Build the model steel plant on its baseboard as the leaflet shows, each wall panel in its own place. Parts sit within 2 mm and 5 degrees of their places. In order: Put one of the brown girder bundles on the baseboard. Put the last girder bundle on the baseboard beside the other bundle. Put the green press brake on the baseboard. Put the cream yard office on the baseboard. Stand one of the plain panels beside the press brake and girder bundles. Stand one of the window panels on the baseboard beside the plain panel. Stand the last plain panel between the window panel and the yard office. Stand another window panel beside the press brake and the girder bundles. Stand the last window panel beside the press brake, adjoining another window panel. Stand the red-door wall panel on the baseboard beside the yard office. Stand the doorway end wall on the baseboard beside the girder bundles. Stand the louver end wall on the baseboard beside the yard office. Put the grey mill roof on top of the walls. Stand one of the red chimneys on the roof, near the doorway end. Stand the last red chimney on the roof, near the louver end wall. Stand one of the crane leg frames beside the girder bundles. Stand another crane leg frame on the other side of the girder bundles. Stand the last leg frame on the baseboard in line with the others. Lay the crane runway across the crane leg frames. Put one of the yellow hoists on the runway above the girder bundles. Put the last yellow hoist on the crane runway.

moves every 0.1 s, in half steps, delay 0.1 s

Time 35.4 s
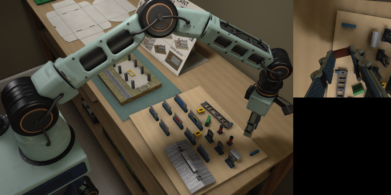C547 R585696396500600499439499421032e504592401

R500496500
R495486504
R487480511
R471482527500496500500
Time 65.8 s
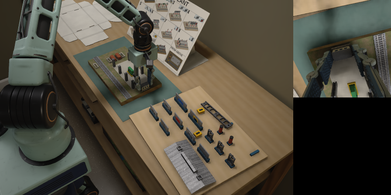C547 R493704462499600500416499446044e438572434

R502454497
R504442493
R512446479500500500468
R527462458
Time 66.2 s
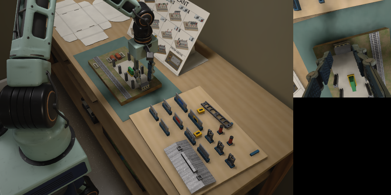C547 R494694461500600500416500446044e436567431

R541480436
R551492423499502502500
R554498418e539490483
R554500413498502499500
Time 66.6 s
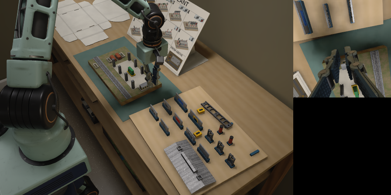C547 R503689446499600500415499447012e441561425

R554500413498504499500
R557500413
R557500413500502500500
R554500413500502500500
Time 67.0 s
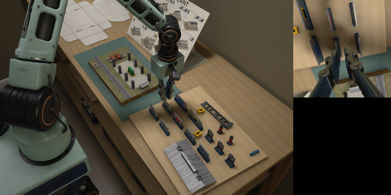C547 R515690428499600500414499448012e451560420

R552500412498504499500
R554500413
R554498413498502499500e549508479
R555498412500502500500e551510479
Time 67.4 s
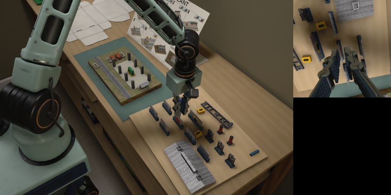C547 R527689409499600500413499450012e462559414

R554500413500504500500e554512473
R556500414
R548500424
R540502433
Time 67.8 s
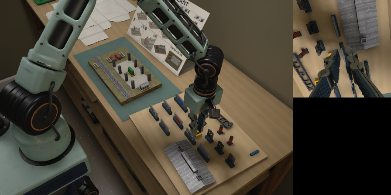C547 R539689390499600500412499452012e474562408

R529510454498502499500
R516520477
R507522492
R501516498
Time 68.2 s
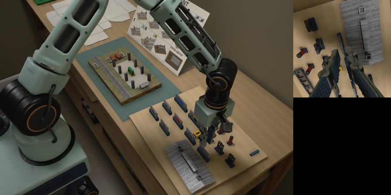C547 R544692382499600500412499452012e482565404

R500508500
hold
hold
hold
R499512502
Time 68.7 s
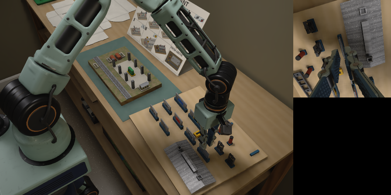C547 R544694381499600500412499452012e483566404

R499524502
R499534502
R500538500
R500534500
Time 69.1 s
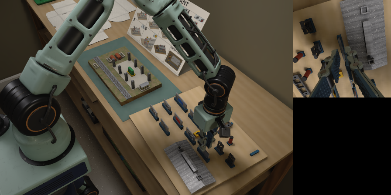C547 R544699382499600500412499452012e485568405

R500526500
R498514499
hold
R500500500
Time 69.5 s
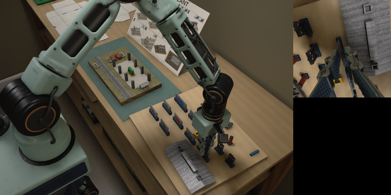C547 R544704382499600500412499452012e488571405

hold
R500500500500502500488
R500500500
hold
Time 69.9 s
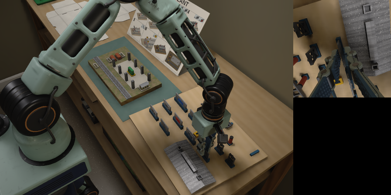C547 R544704382499600500412499453007e488571405

hold
hold
hold
R500492500
R500480500
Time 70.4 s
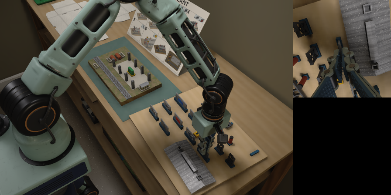C547 R544704382499600500412499453001e488571405

R500464500
R500448500e474474501
R500446500e472474500
R500456500e478480499
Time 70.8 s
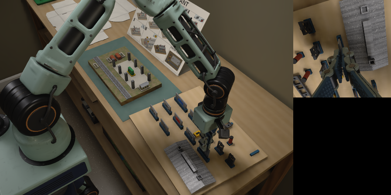C547 R544697382500600500412499453001e484567405

R500472500e487488499
R500488500e496494500
hold
hold
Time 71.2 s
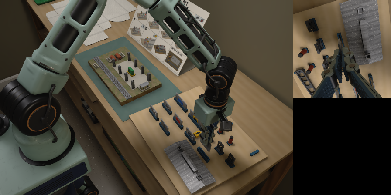C547 R544690382499600500412499453001e481564404

hold
R498488508
R493478517
R478480538500498500500
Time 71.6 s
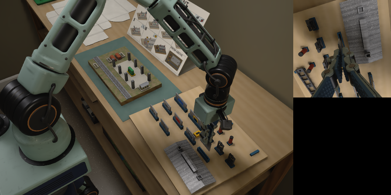C547 R544689383499600500412499453001e480563404

R467492562
R456496581
R451496590500498500500
R451496594e443494535
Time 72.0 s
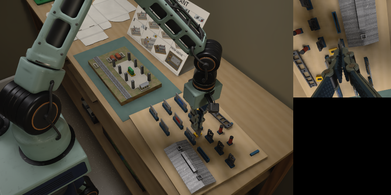C547 R536686397500600499412499452001e472560409

R450496596502498501500e445498536
R449496598501498503500
R447496597
R449496593500498500500
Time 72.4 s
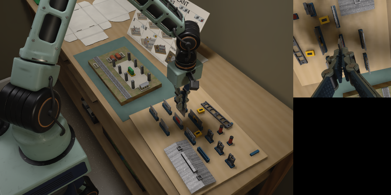C547 R525685418499600499413499451001e460559416

R450496596
R450496596502498501500
R448496595
R449496593502496501500
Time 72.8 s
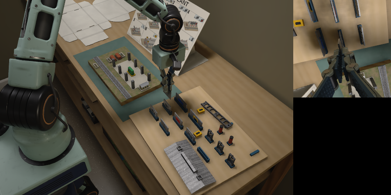C547 R514685438499600499413499450001e449560421

R448496595e456518525
R450496596
R450496596500498500500
R449498593
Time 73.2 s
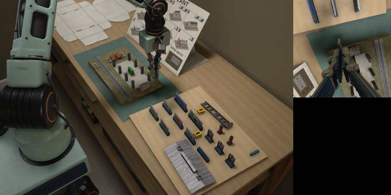C547 R503684459499600499414499448001e439564427

R449498593502498501500
R448498595502498501500
R451498594502498501500
R450498596502498501500
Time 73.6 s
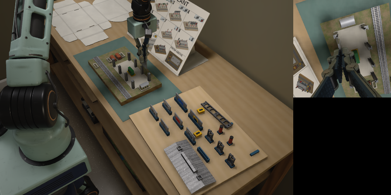C547 R491683480499600499415498447001e433569432

R450500591502498501500e479542529
R454500580e482540527
R464504563500498500500
R480514539
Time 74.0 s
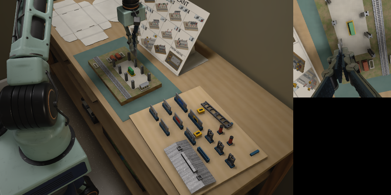C547 R481683498499600498416498446001e428578438

R492524518
R499520506
R499510502
R500504500
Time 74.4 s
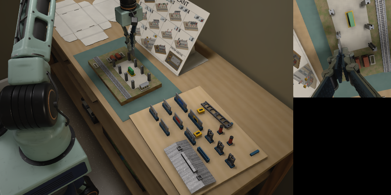C547 R480687502499600498416498446001e429583441

hold
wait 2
R501504498501500498500
R503508499
R503508499
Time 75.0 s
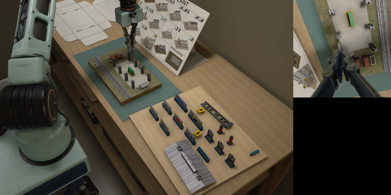C547 R480687502499600499416499446001e428583441

R501508498
R500506500
R500506500
R500508500
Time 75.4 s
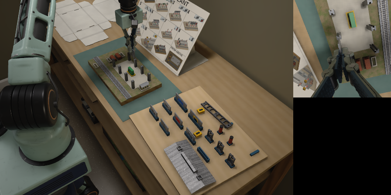C547 R480689502500600499416499446001e428583441

R500510500
R500510500
R500510500
R500512500
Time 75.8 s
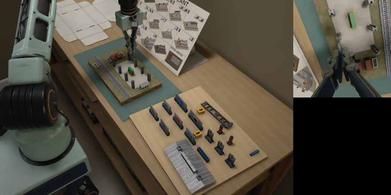C547 R480691502500600499416499446001e429584442

R500512500
R500512500
R500512500
R500512500
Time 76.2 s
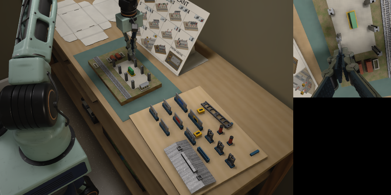C547 R480694502500600499416499446001e429585442

R500512500
R500510500
R500510500
R500512500
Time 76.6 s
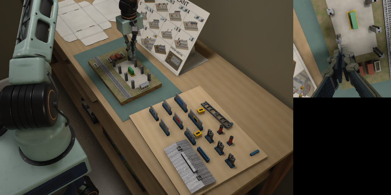C547 R480696502500600499416499446001e429587443

R500512500
R500510500
R501510498
R501510498
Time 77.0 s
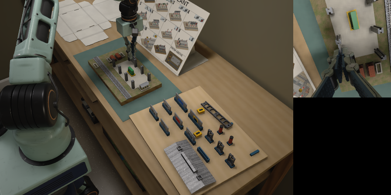C547 R480699502500600499416499446001e430588444

R500508500
R500504500
hold
hold
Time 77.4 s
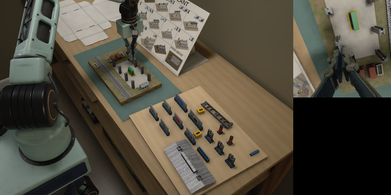C547 R480700502500600499416499446001e430589444

R500502500500500500510
R500502500500500500503
R500492500
R500472500
R505456491500500500504
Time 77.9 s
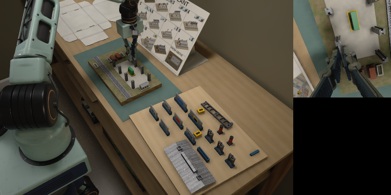C547 R480700502500600499416499446008e430588444

R510452478
R522462457500502500500
R534480436
R543492421500502500500e509464480
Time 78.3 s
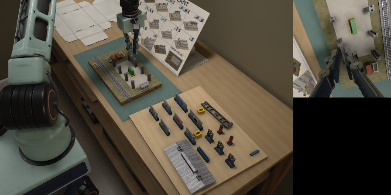C547 R482691497500600499416500446012e429581440

R547498414
R548500412498504499500
R549500410
R547500409499504502500
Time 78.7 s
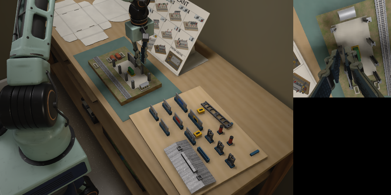C547 R492690479500600500415500448012e433573435

R545500413
R548502412498502499500
R546506411498504499500e529484482
R545508413e533488482
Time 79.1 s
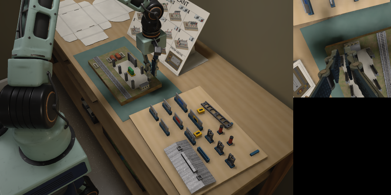C547 R502690459499600500414499449012e440566430

R548508412500502500500e539490481
R543508421500502500500e538492482
R536508433498504499500e533494487
R524514454e529500494
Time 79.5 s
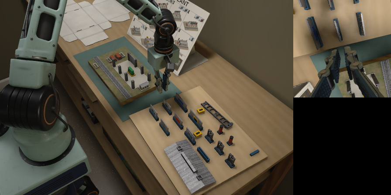C547 R512692441499600501413500451012e448564425

R513524477e520510502
R503526490e512514507
R500516496e506508506
R500506500e502504504
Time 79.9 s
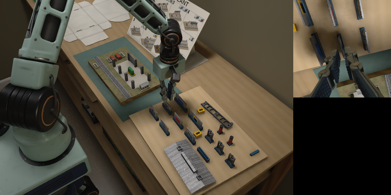C547 R515696434499600500412499452012e453565425

Re499502502
hold
hold
R501516498
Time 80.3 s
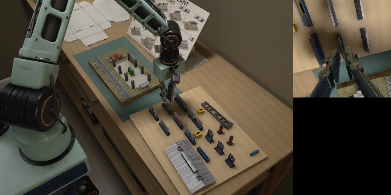C547 R515697434499600500412499452012e454566425

R501530498
R501534498
R503530499
R500518500
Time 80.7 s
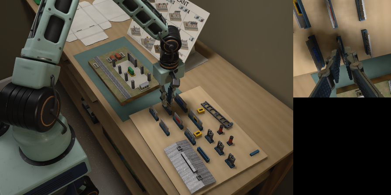C547 R516702434499600499412499453012e456568427

hold
R500498500
hold
R500500500500500500488
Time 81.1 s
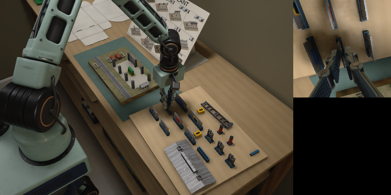C547 R516704434499600500412499452012e457570427

R500500500
hold
hold
hold
